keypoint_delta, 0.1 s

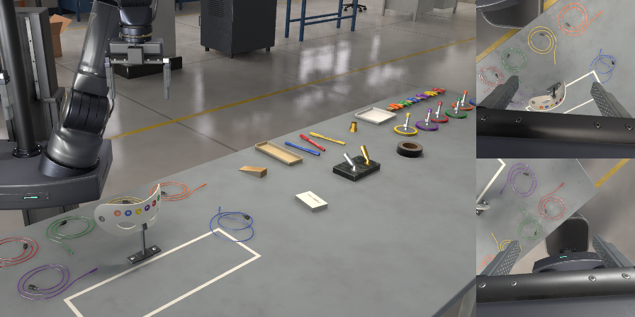R -499 361 933, 0 100 0, -100 0 -8, 110. L -212 370 1106, 0 100 0, 100 0 8, 110. Camera 687, 1 43 90, 100 -3 0

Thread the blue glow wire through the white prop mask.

R500500500 L500500500486500500512500502
